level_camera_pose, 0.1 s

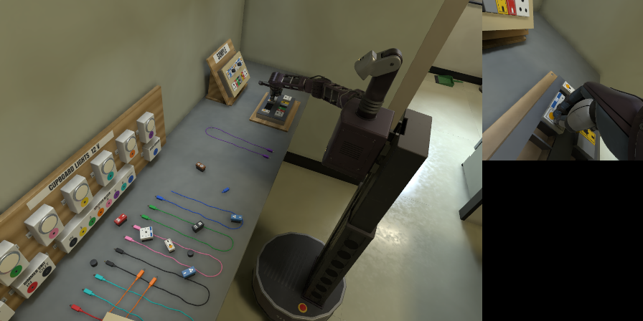R 276 958 1511, -1 100 -1, 33 1 94, 0, tips 13 36 104, 19 43 105, 6 40 105, -8 34 53, -17 33 48. Base. Camera 1026, 7 70 71, 99 -10 0
R569739628499600499533501594000t500500500i500500500m500500500r500500500l500500500 B500500500

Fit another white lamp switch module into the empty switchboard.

R570743628500600499534501594000t501511496i499496499m499496498r500500498l500500499
